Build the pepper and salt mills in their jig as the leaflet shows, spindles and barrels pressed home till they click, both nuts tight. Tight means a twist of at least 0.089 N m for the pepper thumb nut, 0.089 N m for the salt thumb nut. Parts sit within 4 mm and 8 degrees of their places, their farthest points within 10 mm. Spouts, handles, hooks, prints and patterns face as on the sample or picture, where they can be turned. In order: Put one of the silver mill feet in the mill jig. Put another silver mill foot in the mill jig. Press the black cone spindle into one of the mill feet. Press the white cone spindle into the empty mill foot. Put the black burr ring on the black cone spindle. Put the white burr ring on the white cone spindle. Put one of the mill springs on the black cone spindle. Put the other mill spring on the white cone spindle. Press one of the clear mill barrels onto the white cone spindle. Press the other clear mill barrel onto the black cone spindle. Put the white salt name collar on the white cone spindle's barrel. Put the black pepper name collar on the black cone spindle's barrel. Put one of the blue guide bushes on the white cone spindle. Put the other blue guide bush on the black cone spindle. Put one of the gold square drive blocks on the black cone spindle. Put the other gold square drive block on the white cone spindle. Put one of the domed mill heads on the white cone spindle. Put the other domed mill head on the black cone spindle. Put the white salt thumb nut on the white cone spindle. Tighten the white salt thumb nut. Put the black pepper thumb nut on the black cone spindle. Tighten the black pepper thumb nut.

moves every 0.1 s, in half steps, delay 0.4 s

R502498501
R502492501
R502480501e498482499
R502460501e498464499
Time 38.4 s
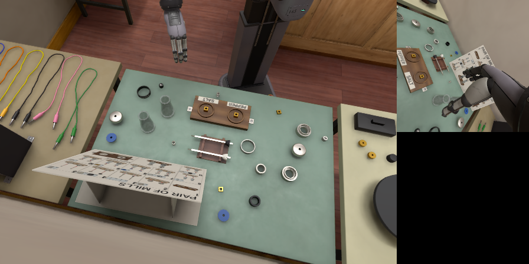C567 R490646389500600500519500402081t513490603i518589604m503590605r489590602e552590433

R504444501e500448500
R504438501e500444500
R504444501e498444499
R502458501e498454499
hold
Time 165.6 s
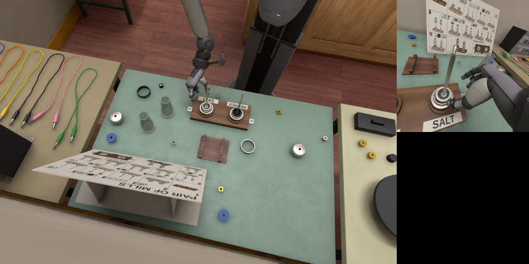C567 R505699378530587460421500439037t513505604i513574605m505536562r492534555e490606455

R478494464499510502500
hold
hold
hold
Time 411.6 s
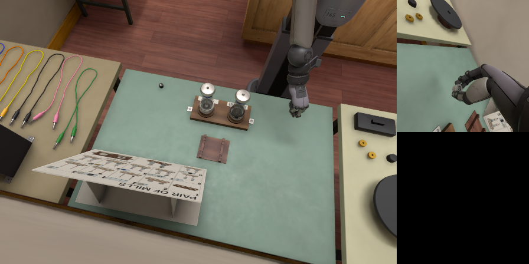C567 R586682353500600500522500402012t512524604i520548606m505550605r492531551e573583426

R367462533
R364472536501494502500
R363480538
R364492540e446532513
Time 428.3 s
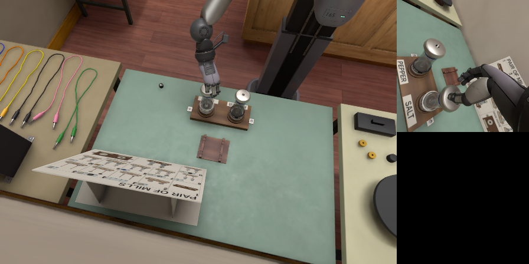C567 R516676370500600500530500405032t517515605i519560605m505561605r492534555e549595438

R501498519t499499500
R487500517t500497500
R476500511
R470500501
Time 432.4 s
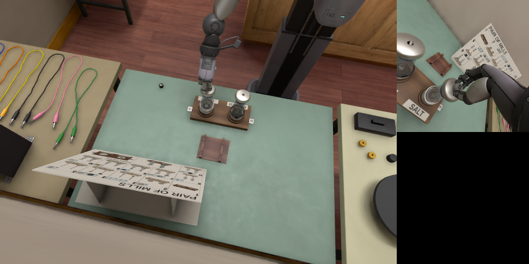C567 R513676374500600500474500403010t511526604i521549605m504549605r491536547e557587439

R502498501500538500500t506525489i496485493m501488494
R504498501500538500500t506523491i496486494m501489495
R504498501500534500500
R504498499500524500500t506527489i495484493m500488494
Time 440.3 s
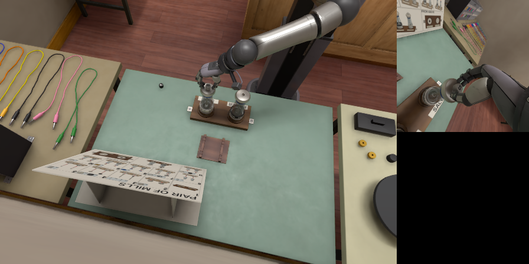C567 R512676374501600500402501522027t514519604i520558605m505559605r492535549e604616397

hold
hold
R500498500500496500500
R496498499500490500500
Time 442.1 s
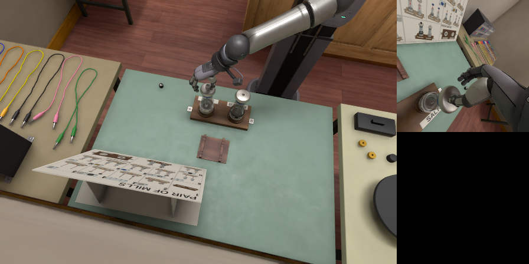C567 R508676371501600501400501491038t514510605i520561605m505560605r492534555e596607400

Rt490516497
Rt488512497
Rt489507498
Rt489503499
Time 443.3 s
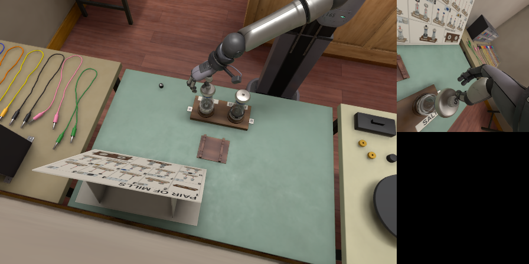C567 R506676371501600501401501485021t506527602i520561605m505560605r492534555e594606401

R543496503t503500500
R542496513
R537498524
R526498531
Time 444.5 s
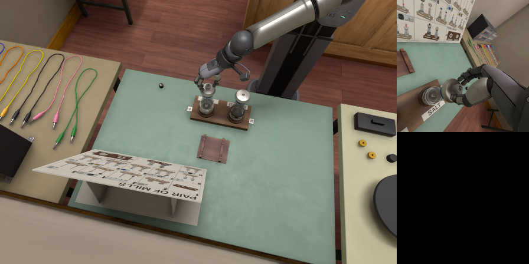C567 R513676374501600500401501485030t512518604i520561605m505560605r492534555e599603402

R501498504498418499500
R501498502498408499500
R504496499498406499500
R506496495498404499500
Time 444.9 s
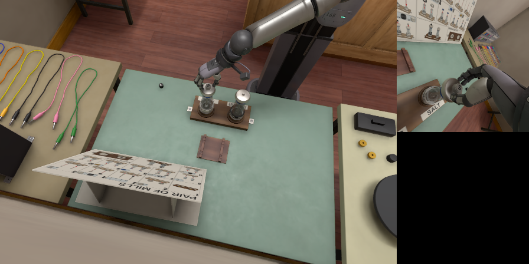C567 R512677374501600501402501479030t512518604i520561605m505560605r492534555e599601403

R506496495498404501500
R505496497496404501500
R502498499496404499500
R502498501498410499500e416544569
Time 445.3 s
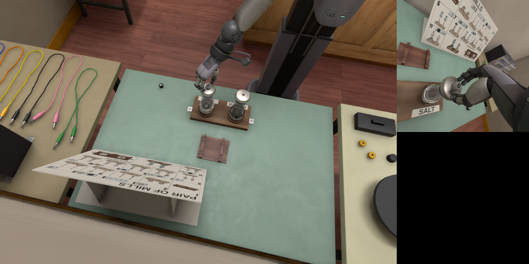C567 R512677375502600501423502436030t512518604i520561605m505560605r492534555e577585421

R501498502498434499500
R501498502
hold
hold
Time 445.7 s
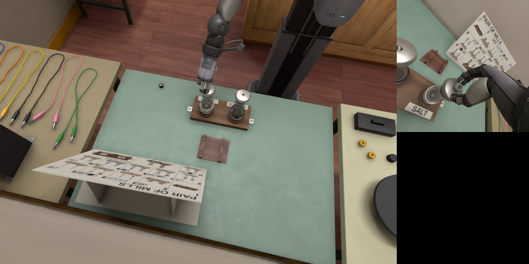C567 R513676374501600500467501406030t512518604i520561605m505560605r492534555e557586440

hold
hold
R502500499t500504500i500495500m500495500
R504500499
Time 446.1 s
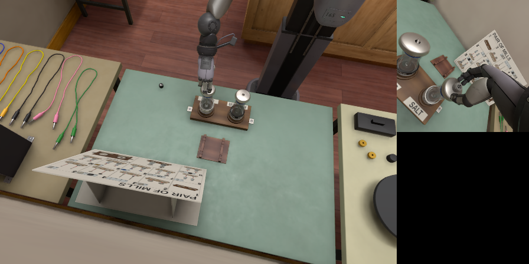C567 R512676374501600500488500401030t512518604i520561605m505560605r492534555e550590446

Rt500504500i500495500m500495500
Rt500504500i500495500m500495500
Ri500495500m500495500
Rt500504500i500495500m500495500
Rt500504500i500499500m500499500
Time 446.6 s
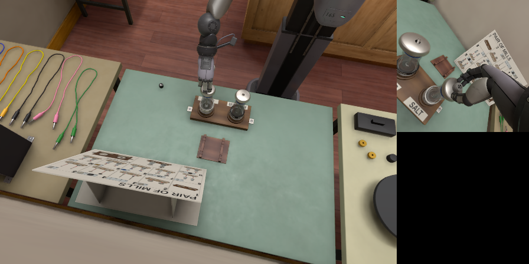C567 R512677374502600500488500401023t512521604i520557605m505556605r492534555e550591446

Rt500504500
Rt501511497i499492498m500493497r500500499
Rt503523490i498485494m499486493r500500498
Rt504532483i497480491m499481490r500500497
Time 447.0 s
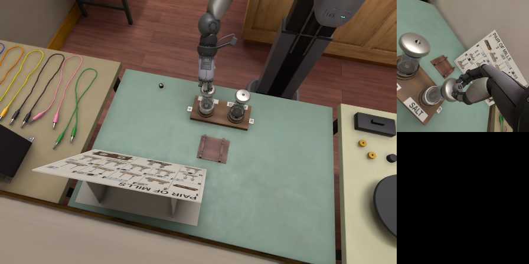C567 R513676374502600500488500401016t513524604i520552606m505552606r492534555e550590446

Rt503529486i497483493m499484492
R502498501t502521491i497489496m500487494r500500498
Rt502523490m501486493r500500498
Rt503525488i496487494m503487493r500500498
Rt501521491i496488495m502489494r500500498
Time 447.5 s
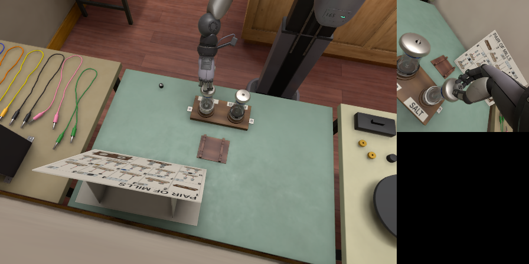C567 R513677374502600500488500401010t513527604i522549605m504551605r492534553e550590446

R502498499502502501500r500500498
R502498501502514501500r500500498
R502498501500526500500r500501498
R504498501500538500500
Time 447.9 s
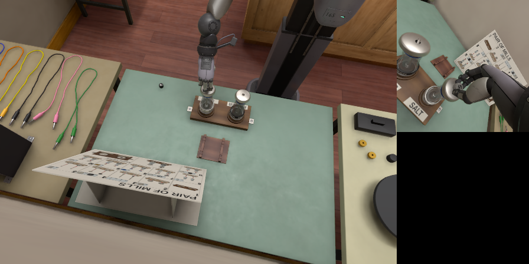C567 R513677374501600500488500401010t514527604i521550605m504550605r492534551e550591446

R504498501500546500500
R504498501500550500500
R502498501500550500500t504522491i498488495r500501499
R501498502500548500500
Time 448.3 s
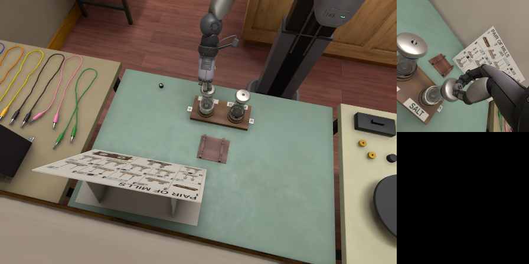C567 R513677374501600500480500402012t512526604i519550605m506551605r492534548e551589445

R502498501500546500500
R504498501500542500500
R504498501500540500500t506522491i498489496m498487494r499501500
R504498501500538500500
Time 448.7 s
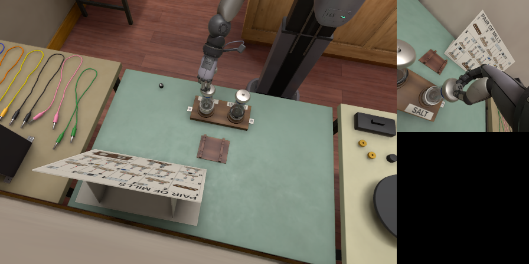C567 R513677374501600500455500411012t510527604i519550605m506551605r492535547e557586440

R501498502500538500500
R501498502500538500500t507524490i498488495m499486493
R502498501500492500500t507525489i498487495
hold
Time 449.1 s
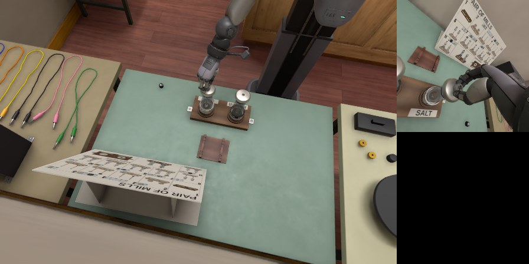C567 R513677374501600499435500424011t510527604i520550605m506551605r491536547e565584433

Rt508525489m500486493
hold
hold
Rt504517494i498491497m500492496
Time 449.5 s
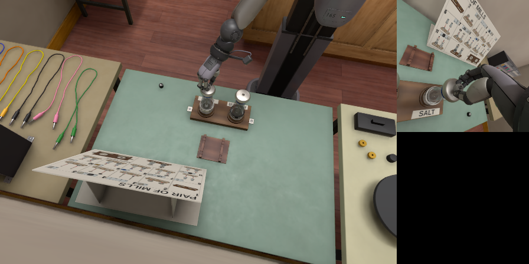C567 R513677373501600500427501431011t510527603i520550605m504551605r491536547e572584426

Rt501504499i500498499m500498499
Rt500499500i500501500m500501500
Rt500498500i500502500m500502500
Rt500497500i500504500m500503500
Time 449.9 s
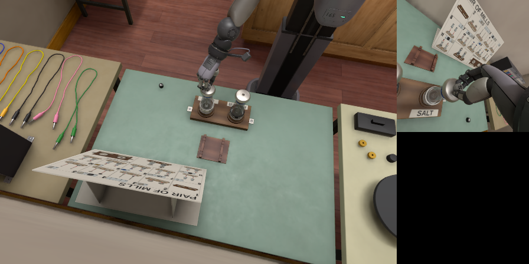C567 R513677374502600499432500427011t512527604i520550605m504550605r491536547e567583430

Rt501495500i500506500m500505500r500500501
Rt501493500i500508500m501507500r500499504
Rt501495500m501506500r501498505
Rr501498506
hold
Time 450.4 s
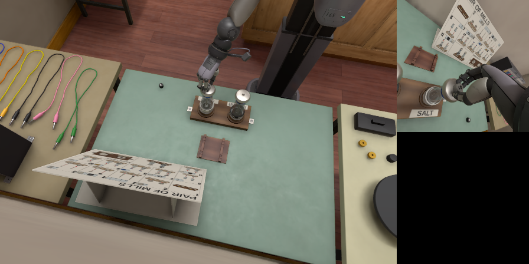C567 R513677374502600499432501427016t512524604i520553605m504553605r491536547e568583430

Rt500500501r500499503
hold
Rr500500501
Rr500500501
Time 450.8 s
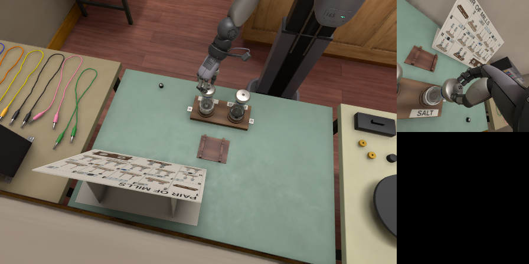C567 R513677374502600499432501427029t513518604i520560605m505560605r492534552e568583430

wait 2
Rt500506500i499495500m501496500
hold
Rt500506500i500495500m500495500
Rt500505500i500495500m500495500
Rt500505500i500495500m500495500
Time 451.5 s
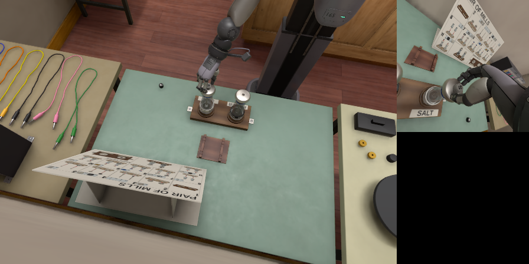C567 R513677374502600499432501427030t513518605i520560605m505560605r492534555e568583430

Rt500505500i500495500m500495500
Rt500500499i500495500m499500500
Rt501511496i499496498m500496498
Rt502525490i498490496m499490495r500500498
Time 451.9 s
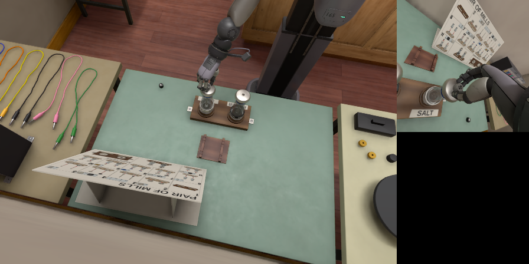C567 R513677374502600499432501427017t513525605i520554605m505554605r492534555e568583430

Rt504532485i497487494m500486493
Rt503526489i498488496m500489495r500500497
hold
Ri498488495m499488495r500500498
Rt502526489i498487495r500500498
Rt503527488m499487494r500500498
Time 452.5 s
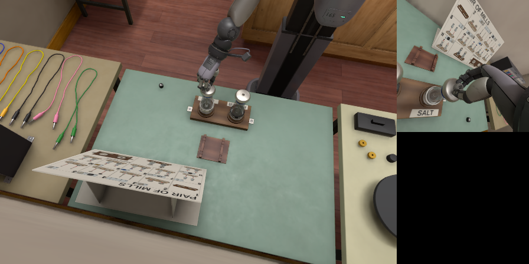C567 R513677374502600499432501427011t513528604i519551605m505552605r492534554e568583430

Rr500500498
Rt503528487i497487495r500500498
R502498501500510500500t503529486m499487493r500500498
R502498501500524500500i497486494m499486493r500501498
R502498501500538500500t504530485i498485494
R502498501500546500500t505533483i498483493m500484492
R500498500500548500500r500501499
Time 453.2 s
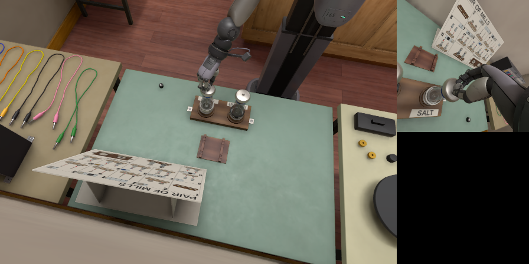C567 R513677374502600499432500427011t513528604i520551605m505552605r492534550e568583430

R500498500500550500500
R500496500499542502500t508533482
R500496500499532502500
R500496500499522502500
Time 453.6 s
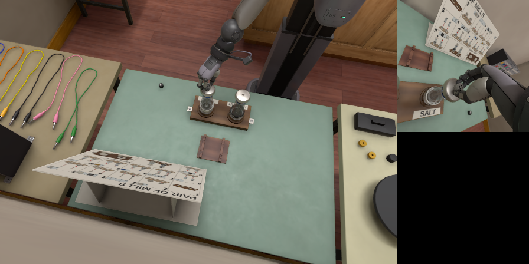C567 R513677374502600499421501439010t510528604i520550605m503552605r492535548e575584424

R500496500500518500500
R500496500502516501500
R500496500502516501500t512532483i495484493m503485492r500501500
R500496500500514500500
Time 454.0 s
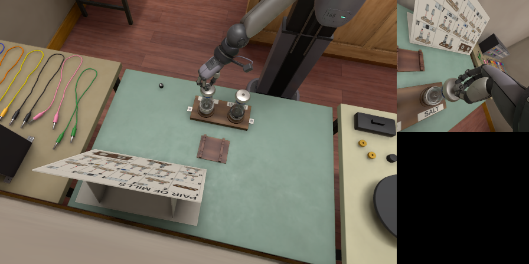C567 R513677374501600498409501459008t508529604i521549605m501550604r492535547e587590413

R499496502500514500500
R499498504500514500500
R501498502500500500500
hold
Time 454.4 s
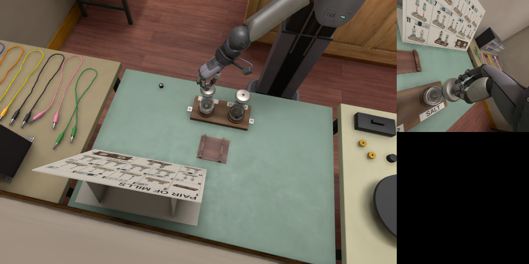C567 R513677373501600499405501468008t507529603i520549605m501550604r492536547e593594408

hold
hold
hold
Rt512532483i501483492
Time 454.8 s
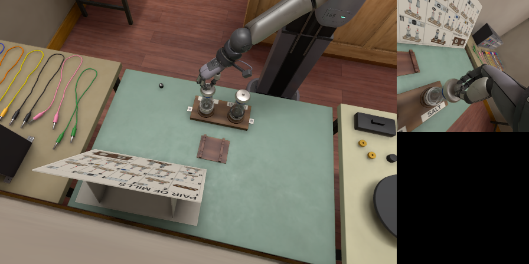C567 R513677373501600499404500473009t507529604i516551605m499550604r492536547e595596406

Rt506517494i501492497m504492496
Rt500499500i499500500m500500501
Rt499498500i498502500m499502500
Rt499497500i498503500m498503500
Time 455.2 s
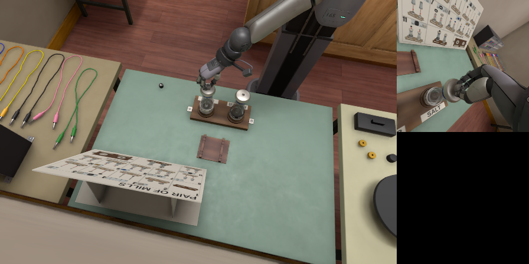C567 R513677373501600498404500471009t507529604i516551605m500550604r492536547e594595407

Rt500497500i498504500m498504500
Rt502491500i499509500m500509500r500499502
Rt504492500i502508500m503507500r500499504
Rt504495500i503504500r500499504
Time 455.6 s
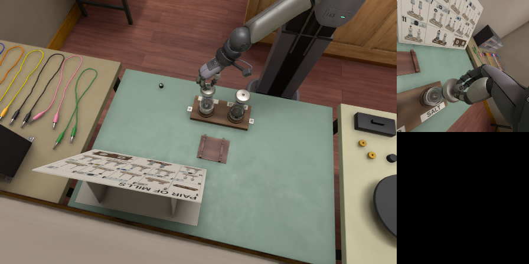C567 R513677373501600498404500471014t507526604i517553605m499551605r492536547e594595407

Rt503499500i503500500m504502500r500499505
Ri502499500r500499504
Rm503501501r500499504
hold
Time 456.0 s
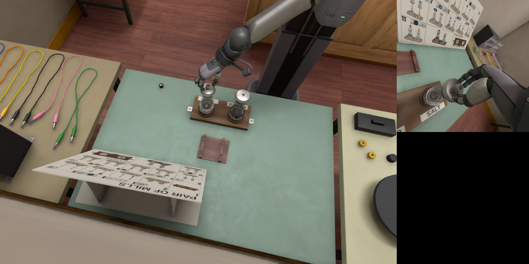C567 R513677373501600498404501471030t510518604i517561605m500559605r492535550e594595407

Rt501500500m502500500
hold
hold
R501472502t500497500i500503500m500503500
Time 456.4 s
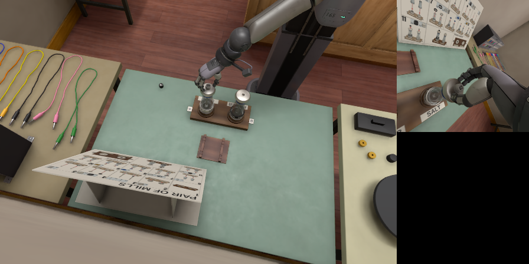C567 R513677373501600499404501471030t512518604i520561605m504561605r492534555e594595407

R498446506
R488430517500498500500
R476436532500496500500
R451460552500488500500
R429490568500480500500
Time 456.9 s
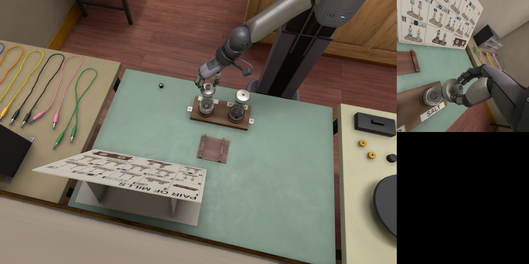C567 R513675373501600499404501471033t512517604i520562605m505562605r492534555e594595407

R412526578500470500500
R405556578499462502500
R405580571499456502500
R408594562501454502500
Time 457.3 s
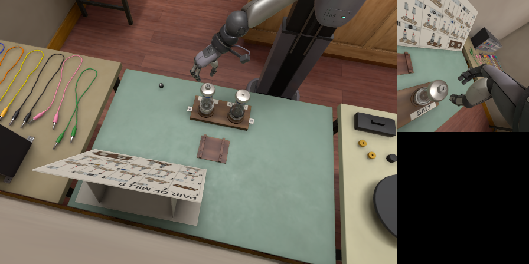C567 R508666378501600499405501468036t512515604i520564605m505564605r492534555e593590411

R410604554501452502500
R412610549501452502500
R411614546499452502500
R410614548499456502500
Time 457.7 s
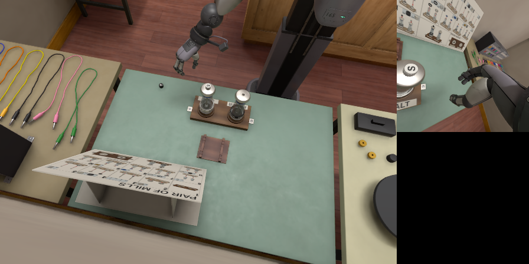C567 R493675390501600499414501449036t512515604i520564605m505564605r492534555e568585428

R410610550499460502500
R413600551499466502500
R427578549499476502500
R444554541
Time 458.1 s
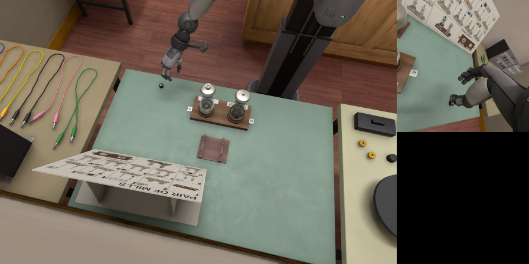C567 R478692398501600500431501428036t512515604i520564605m505564605r492534555e544599445

R466528529
R485512514
hold
hold
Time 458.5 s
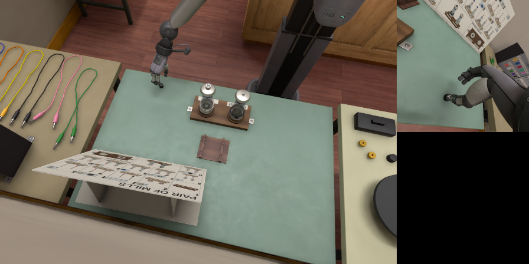C567 R465708405501600500445501416036t512515604i520564605m505564605r492534555e532622452

hold
hold
R506516500
R511534499
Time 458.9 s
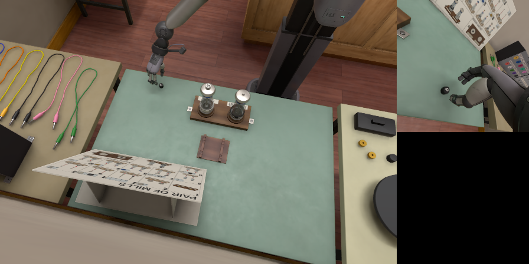C567 R461711407500600500446500416036t512515604i520564605m505564605r492534555e531629453

R511548499
R509550498
R506544500
R504534501
R504520501500498500500
